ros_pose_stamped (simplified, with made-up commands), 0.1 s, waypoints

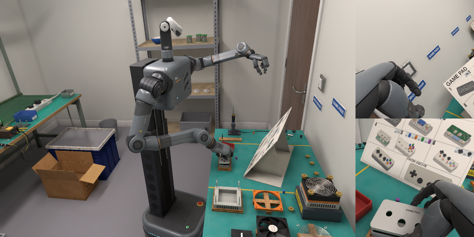R 389 -39 53, -2 40 -92, 100 9 1, 35, tips 17 10 124, 26 78 125, 6 45 63, -14 43 56. L 499 421 427, 37 -22 -90, -86 27 -42, 7, tips 16 -29 124, 25 -63 125, 6 -44 75, -13 -40 67. Base. Camera 748 -1235 910, -43 79 -44, 89 44 -8
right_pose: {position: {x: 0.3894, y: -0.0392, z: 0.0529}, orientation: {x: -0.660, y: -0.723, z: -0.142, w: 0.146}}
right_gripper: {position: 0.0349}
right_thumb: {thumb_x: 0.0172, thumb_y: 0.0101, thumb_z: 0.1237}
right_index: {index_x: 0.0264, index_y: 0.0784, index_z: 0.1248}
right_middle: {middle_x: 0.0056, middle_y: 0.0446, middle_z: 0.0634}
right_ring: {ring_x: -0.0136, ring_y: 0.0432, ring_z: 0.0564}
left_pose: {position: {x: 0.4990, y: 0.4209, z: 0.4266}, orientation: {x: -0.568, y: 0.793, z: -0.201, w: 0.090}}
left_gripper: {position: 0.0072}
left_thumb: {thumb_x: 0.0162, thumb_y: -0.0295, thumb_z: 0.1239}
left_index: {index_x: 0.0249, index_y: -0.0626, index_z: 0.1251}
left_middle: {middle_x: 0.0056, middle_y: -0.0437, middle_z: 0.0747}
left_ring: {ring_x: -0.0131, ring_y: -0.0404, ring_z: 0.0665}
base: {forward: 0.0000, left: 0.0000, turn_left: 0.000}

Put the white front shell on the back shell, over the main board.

right_pose: {position: {x: 0.3894, y: -0.0391, z: 0.0518}, orientation: {x: -0.660, y: -0.723, z: -0.140, w: 0.148}}
right_gripper: {position: 0.0200}
right_thumb: {thumb_x: 0.0182, thumb_y: 0.0271, thumb_z: 0.1217}
right_index: {index_x: 0.0255, index_y: 0.0629, index_z: 0.1218}
right_middle: {middle_x: 0.0056, middle_y: 0.0447, middle_z: 0.0634}
right_ring: {ring_x: -0.0134, ring_y: 0.0423, ring_z: 0.0564}
left_pose: {position: {x: 0.4991, y: 0.4209, z: 0.4266}, orientation: {x: -0.566, y: 0.795, z: -0.200, w: 0.088}}
left_gripper: {position: 0.0068}
left_thumb: {thumb_x: 0.0163, thumb_y: -0.0304, thumb_z: 0.1231}
left_index: {index_x: 0.0246, index_y: -0.0621, index_z: 0.1249}
left_middle: {middle_x: 0.0056, middle_y: -0.0439, middle_z: 0.0743}
left_ring: {ring_x: -0.0132, ring_y: -0.0405, ring_z: 0.0661}
